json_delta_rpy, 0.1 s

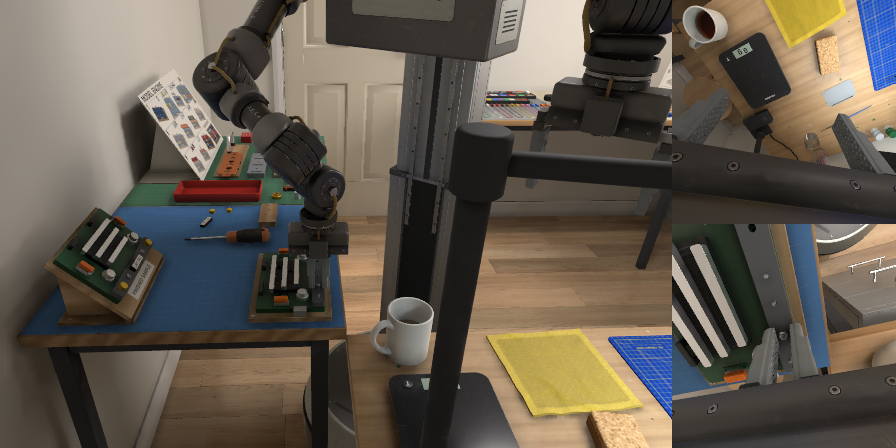R 375 -6 45, 0 0 -100, -61 79 0, 14. L 398 412 363, 0 0 -100, 0 100 0, 110. Camera 998 479 590, -72 -51 -47, -59 81 2

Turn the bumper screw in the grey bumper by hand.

{"right": {"position": {"x": -0.3, "y": 0.2, "z": 0.6}, "rotation": {"roll": 0.0, "pitch": 0.0, "yaw": 12.9}}}
